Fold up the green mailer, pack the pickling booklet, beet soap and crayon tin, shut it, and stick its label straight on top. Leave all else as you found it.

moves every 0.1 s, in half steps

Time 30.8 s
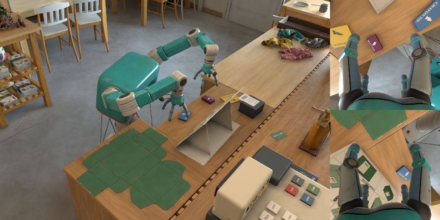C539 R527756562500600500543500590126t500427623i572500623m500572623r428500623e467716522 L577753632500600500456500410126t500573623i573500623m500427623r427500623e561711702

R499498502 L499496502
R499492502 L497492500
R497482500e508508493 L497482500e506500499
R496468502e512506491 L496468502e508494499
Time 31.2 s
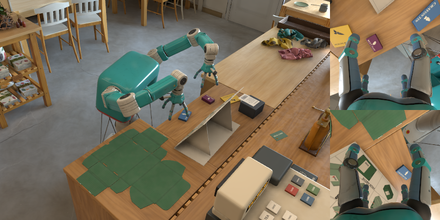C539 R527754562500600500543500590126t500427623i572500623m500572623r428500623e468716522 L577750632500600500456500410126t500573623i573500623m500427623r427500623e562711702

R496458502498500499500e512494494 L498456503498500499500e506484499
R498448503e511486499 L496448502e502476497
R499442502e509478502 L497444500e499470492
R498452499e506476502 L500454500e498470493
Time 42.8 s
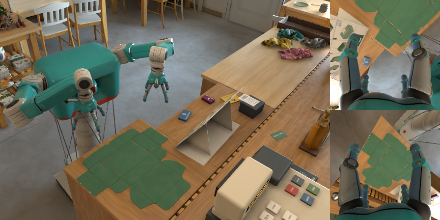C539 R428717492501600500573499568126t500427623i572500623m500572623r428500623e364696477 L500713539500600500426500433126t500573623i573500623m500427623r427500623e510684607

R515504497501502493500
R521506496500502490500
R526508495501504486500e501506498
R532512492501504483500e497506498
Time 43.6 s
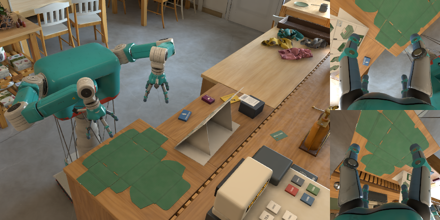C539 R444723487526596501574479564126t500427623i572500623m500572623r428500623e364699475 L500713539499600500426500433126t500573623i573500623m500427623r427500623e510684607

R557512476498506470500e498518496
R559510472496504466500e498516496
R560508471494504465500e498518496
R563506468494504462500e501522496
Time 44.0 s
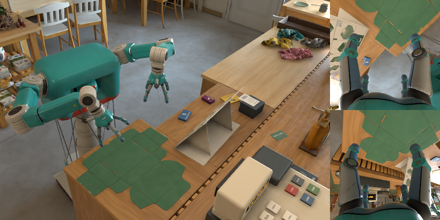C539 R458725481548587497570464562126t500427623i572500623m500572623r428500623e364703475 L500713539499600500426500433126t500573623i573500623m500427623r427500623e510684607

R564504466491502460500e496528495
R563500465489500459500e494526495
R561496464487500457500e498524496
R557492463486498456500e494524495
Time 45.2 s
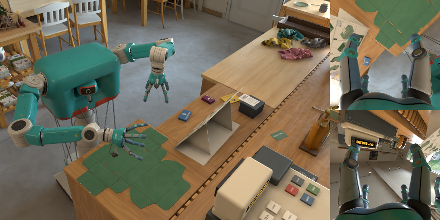C539 R487718466600507495507451587126t500427623i572500623m500572623r428500623e362720473 L500713539499600500426500433126t500573623i573500623m500427623r427500623e510683607

R495492526472476458500e490534500
R473474525467476454500e483532499
R437416507454482442500e462520496
R430396512436484443500e468504496
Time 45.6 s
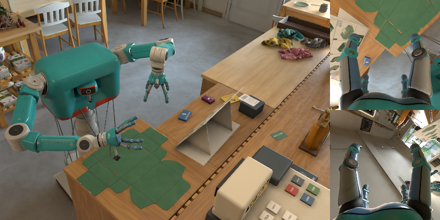C539 R479706469595471514480482596126t500427623i572500623m500572623r428500623e357726473 L500713539499600500426500433126t500573623i573500623m500427623r427500623e510683607

R455420536421484454500e494492498
R481458561414482467500e514488501
R486484567412480473500e519486502
R481504567414478477500e516486502
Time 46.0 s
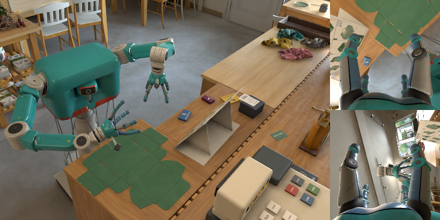C539 R473699482582467547471547583126t500427623i572500623m500572623r428500623e358723472 L500713539499600500426500433126t500573623i573500623m500427623r427500623e510683607

R479524560417476484500e516488502
R480540552419474490500e516484502
R477556540421472494500e516482502
R474566528424472500500e516484502
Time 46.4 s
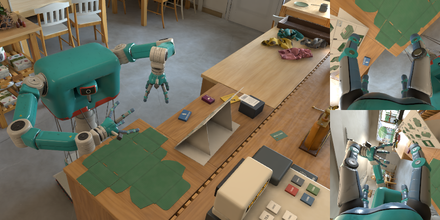C539 R468710493568497573465586536126t500427623i572500623m500572623r428500623e361720473 L500713539499600501426500433126t500573623i573500623m500427623r427500623e510684607

R475574513427474506500e515488504
R482580501433478511500e523484503
R493582489439482516500e528486506
R496582482444486520500e529494508
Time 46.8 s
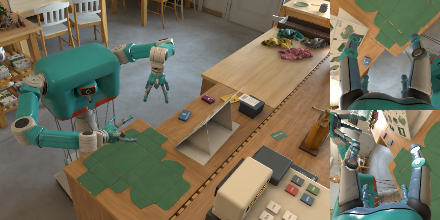C539 R465729492555539574456589487126t500427623i572500623m500572623r428500623e366718474 L500713539499600501426500433126t500573623i573500623m500427623r427500623e510684607

R494574475447488520500e528490506
R490570467450488519500e524494508
R488562460453490522500e524492508
R486550459456492521500e525492507
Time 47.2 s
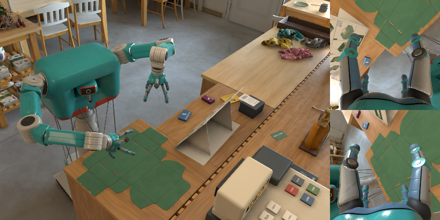C539 R463745484542570558447571454126t500427623i572500623m500572623r428500623e371716475 L500713539499600500426500433126t500573623i573500623m500427623r427500623e510683607

R482544458457494523500e521494506
R482536458460494522500e519496507
R482530458466494521500e518496509
R482522458470496520500e517494508
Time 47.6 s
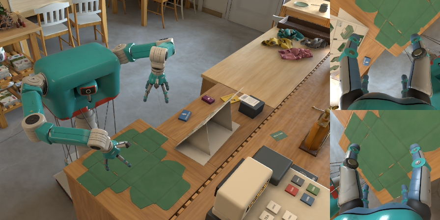C539 R459754474527589537440546435126t500427623i572500623m500572623r428500623e376715477 L500713539499600500426500433126t500573623i573500623m500427623r427500623e510683607

R482516461471498518500e516492505
R484512465475498516500e514492505
R485508471479498514500e515496504
R485504473480498513500e509498505
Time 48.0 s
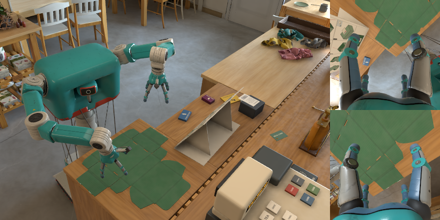C539 R456757466516596521437527427126t500427623i572500623m500572623r428500623e379714478 L500713539499600501426500433126t500573623i573500623m500427623r427500623e510684607

R487500477484500511500e508498503
R489500484488500509500
R491502488491500508500
R496496492494500505500
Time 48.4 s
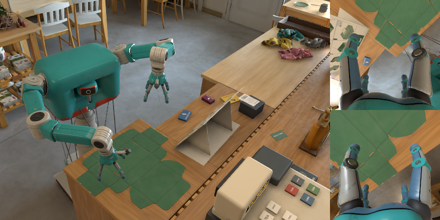C539 R454758462510599513436517425126t500427623i572500623m500572623r428500623e380713479 L500713539499600501426500433126t500573623i573500623m500427623r427500623e510684607

R497496498496500502500
hold
hold
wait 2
R498496503
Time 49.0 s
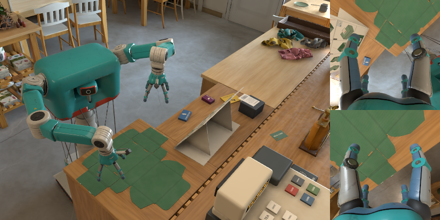C539 R454758462510599512436515425126t500427623i572500623m500572623r428500623e380713479 L500713539499600500426500433126t500573623i573500623m500427623r427500623e510684607

R498494503
hold
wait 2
Ri501500499r499500499
Ri507500497r493500497
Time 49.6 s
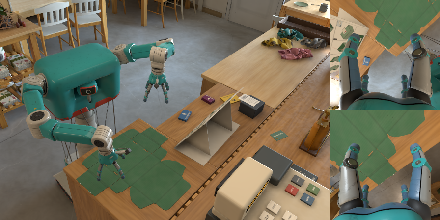C539 R454757462510599512436515425126t500427623i573500623m500572623r427500623e380713479 L500713539499600500426500433126t500573623i573500623m500427623r427500623e510684607

Ri512500494r488500494
Ri519500489r481500489
hold
Ri511500492r489500492
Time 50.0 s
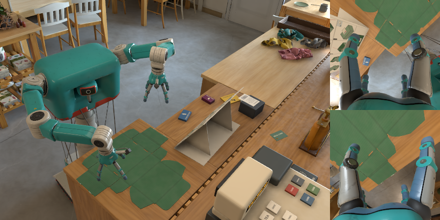C539 R454757462510599512436515425126t500427623i590500613m500572623r410500613e380713479 L500713539499600500426500433126t500573623i573500623m500427623r427500623e510684607

Ri507500494r493500494
Ri505500496r495500496
hold
R502508501t500507500m500493500 L490512497500492500500t500492500i492500500m500508500r508500500e500496500
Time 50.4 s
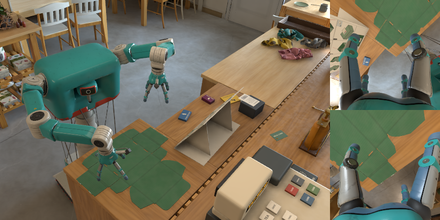C539 R454757462510599512436516425126t500428623i597500608m500572623r403500608e380713479 L500713539499600500426500433126t500573623i573500623m500427623r427500623e510684607

R510534500t500512500m500488500 L469542488500476500500t500488500i488500500m500512500r512500500e497494498
R517556498t500512500m500489500 L450572479500462500500t500489500i489500500m500511500r511500500
R517564498t500509499m500490499 L438592472500452500500t500491499i489500499m500511499r511500499
R516546499t500507500m500489500 L433600469500448500500t500494500i489500500m500511500r511500500
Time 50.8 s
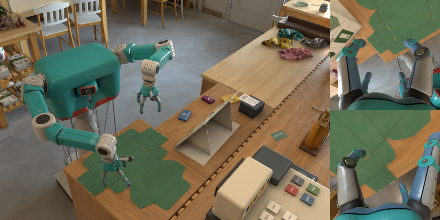C539 R457769461510599512436515425103t500442623i596500608m500558623r404500608e384718481 L489730534499600501449500414103t500559623i558500623m500442623r442500623e510686604

R507522501t500505500m500489500 L430602469498446499500t500495500i489500500m500511500r511500500
Rt500505500m500488500 L429602471498444499500t500495500i488500500m500512500r512500500
Rt500506500m500489499 L429604471498444499500t500494500i488500500m500512500r512500500
R499498502t500507500m500489496 L434598471499448502500t500492500i488500500m500512500r512500500
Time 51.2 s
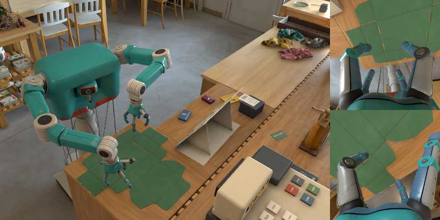C539 R458771461510599512436516425083t500448623i596500608m500545623r404500608e385719481 L474753527500600500487500401083t500552623i544500623m500456623r456500623e506694594

Rt500508500m500488492 L442586473499454502500t500491500i495500500m500505500r505500500
Rt500508500m500487489 L456562481498464499500t500491500i495500500m500505500r505500500
Rt500508497m500490491 L478528493498482499500t500492500
Rt500508495m500496495 Lt500499500i494500499m500506499r506500499
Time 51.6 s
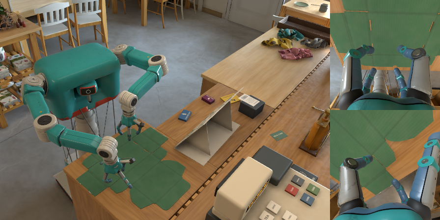C539 R458771461510599512436516425059t500458622i596500608m500530612r404500608e385719481 L467764524500600500508500400067t500542623i539500623m500461623r461500623e501700587

Rt500510492m500497498 L500498503t500491499i482500496m500518496r518500496
Rt500512490 Lt500498500i498500500m500502500r502500500
Rt500511496i499500501m500492497r501500501 Lt500489498i490500498m500510498r510500498
Rt500497502i499500500m500499500r501500500 L499496502t500500501i509500502m500491502r491500502
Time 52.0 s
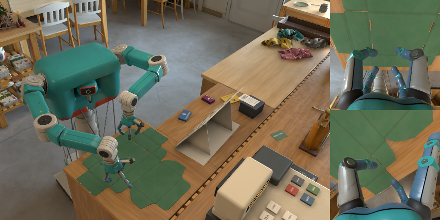C539 R458771461510599512436516425042t500471614i596500609m500526610r404500609e385719481 L467764524500600500508500400051t500535622i529500622m500471622r471500622e501700587

R499496502t500498500 L499494502t500501500
Rt500500496
Rt500504496i502500498m500499500r498500498 L499494502
Rt500507497i501500499m500490495r499500499
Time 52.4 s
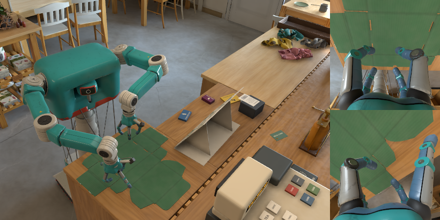C539 R458771461510599512436516425043t500470612i593500612m500527611r407500612e385719481 L467764524500600500508500400062t500538623i537500623m500463623r463500623e501700587

Rt500501500i504500497m500501500r496500497
R499500502i502500498r498500498 L499502502
R497524500t500498500 L497528500
R496554502i503500497r497500497 L494560501500502500500
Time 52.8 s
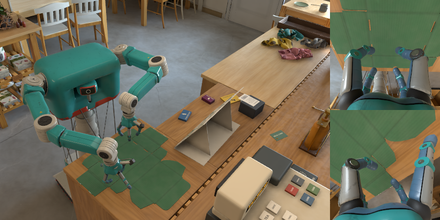C539 R458775461510599512436515425043t500471612i592500612m500528611r408500612e385720481 L467768524500600500508500400062t500538623i538500623m500462623r462500623e501701587

R496578502497502500500i502500498r498500498 L494584501
R496584502i502500498r498500498 L493596499
R498572503 L497586500
R497556500i502500498r498500498 L499568502
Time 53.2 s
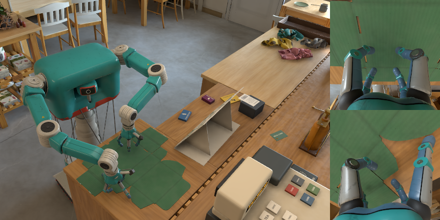C539 R457791461510599511435515426044t500471611i591500613m500528611r410500613e385729482 L466787524500600500507500400062t500538623i538500623m500462623r462500623e501712584

R499530502r497500497 L500546500
R499510502i504500497 L499532502
Rm500501501r496500497 L500516500
Rr495500496 L500514500
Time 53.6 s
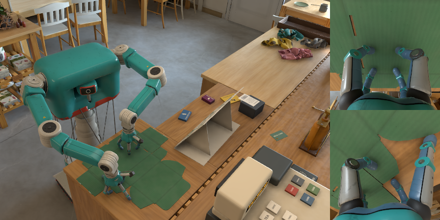C539 R457794461510599511435514425043t500471611i593500612m500528610r408500612e386731483 L466791524500600500507500400063t500538623i538500623m500462623r462500623e500716584

Ri503500497
Ri503500497m500502502r496500496
Rr497500497
R504502505i502500498m500502503r499500499
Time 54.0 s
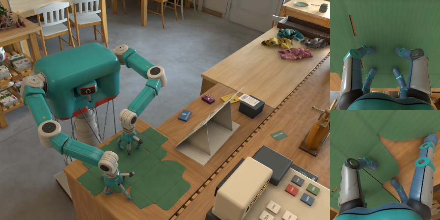C539 R457794461510599510435514425043t500471611i593500612m500528610r405500610e386731483 L466791524500600500507500400063t500538623i538500623m500462623r462500623e500716584

R509502512
R513502515504500498500m500502503r498500498
R513502515505500496500i502500498m500502503
R510500510514500488500i502500498
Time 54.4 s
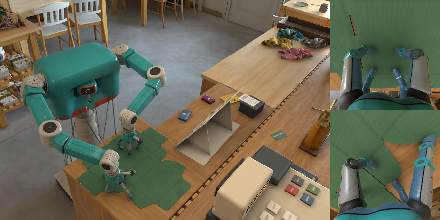C539 R459793463511599512435516426048t500471611i592500613m500533611r405500610e386731484 L466791524500600500507500400063t500538623i538500623m500462623r462500623e500716584

R507498508524500478500 Lm500501501
R502498504530498475500i502500498m500496502
R502498504530498475500m500495502
R505494506522498482500i503500497m500494502 Lr499500501
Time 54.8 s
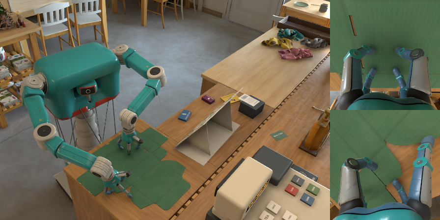C539 R459791463526592529439539431049t500471611i590500614m500533612r405500610e382733482 L466791523500600500507500400063t500538623i538500623m500462623r462500623e500716584

R505492509m500493502
R509486512m500492501
R510478513m500490499
R513466515m500488497 L499514502498500499500
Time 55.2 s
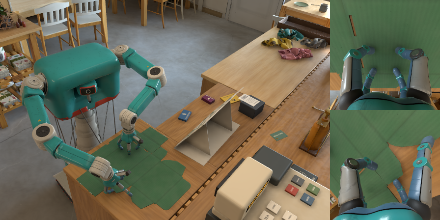C539 R459788463528591531440541432052t500471611i590500614m500537615r405500610e381733481 L466791523500600500507501400063t500538623i538500623m500462623r463500623e500716584

R517458521501500498500m500485495 Lr499500502
R520458526500500500500m500484494 Li499500501
R517462521498500503500m500496497
R521468522496500505500m500503500 L499514502
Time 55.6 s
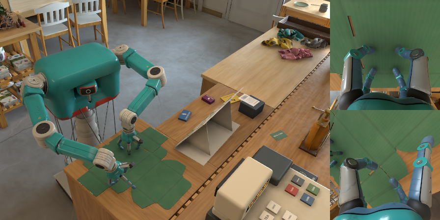C539 R463780468527592530440540431039t500471611i590500614m500523610r405500610e382729481 L466791523500600500506500400063t500538623i538500623m500462623r464500623e500716584

R525476527494500505500m500506501 Lr497500501
R528484532494500505500 Li499500500
R530494533495500504500
R535502537498500503500
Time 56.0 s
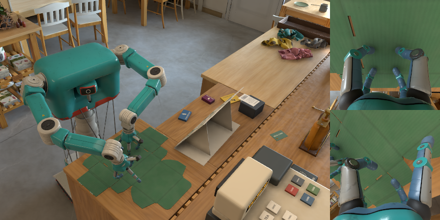C539 R469778475524594526438535429044t500471611i590500614m500528611r405500610e387726483 L466791523500600500507500400063t500538623i538500623m500462623r463500623e500716584

R538508539 Lm500502500r496500501
R539514541
R536520538
R531528534
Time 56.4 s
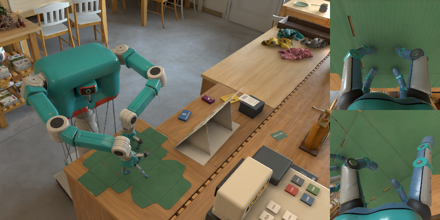C539 R477782484523594526438535430044t500471611i590500614m500529611r405500610e394728488 L466791523500600500507500400063t500538623i538500623m500462623r463500623e500716584

R525536527 Lm500503501r495500501
R518538519
R512534514 Li498500500
R507522508 Lr495500502
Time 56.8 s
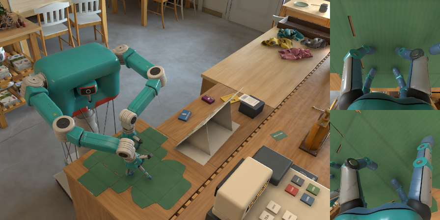C539 R481789488523594526438535430044t500471611i590500614m500529611r405500610e398731493 L466791523500600500507500400063t500538623i538500623m500462623r463500623e500716584

R502506501
R492476491 Lr494500502
R482450481
R474440472
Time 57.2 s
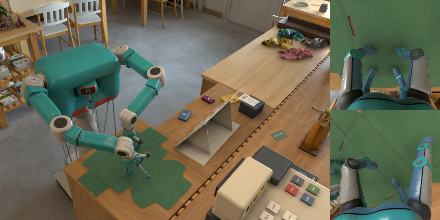C539 R478783485523594526438535430044t500471611i590500614m500529611r405500610e397730491 L466791523500600500507500400063t500538623i538500623m500462623r463500623e500716584

R470442470499500502500
R472440468495500504500 Lr493500501
R472440471492500507500
R482460481 Lm500504500
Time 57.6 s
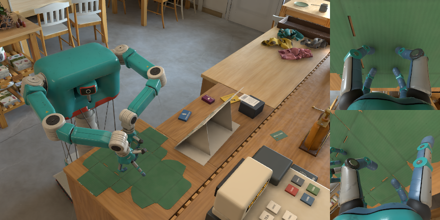C539 R472771479520595522437530428044t500471611i590500614m500529611r405500610e392723486 L466791523500600500507500400063t500538623i538500623m500462623r463500623e500716584

R493484492
Lr492500501
Li499500500
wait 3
R501500498 Lr491500502
